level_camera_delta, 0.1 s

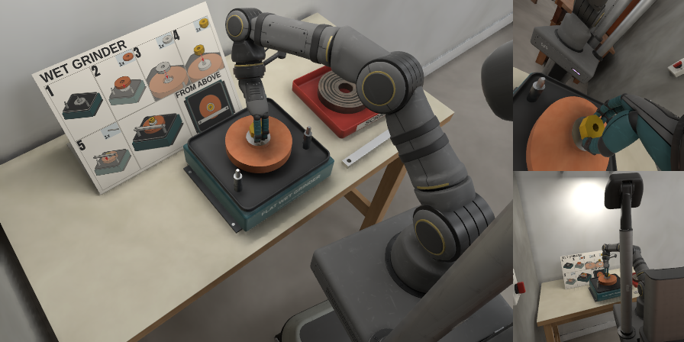R 15 727 634, 0 100 0, 15 0 -99, 32, tips 13 18 104, 19 63 105, 4 62 105. Base. Camera 881, 1 81 58, 100 -2 0

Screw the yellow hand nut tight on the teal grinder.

R501501499500542499485t503537485i498479494m500480493 B500500500
